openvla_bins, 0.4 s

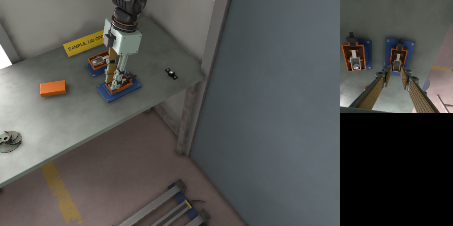R -228 -131 1044, -30 70 65, 59 67 -45, 34. Camera 835, 6 -58 -81

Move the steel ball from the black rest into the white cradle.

135 121 123 128 128 128 51
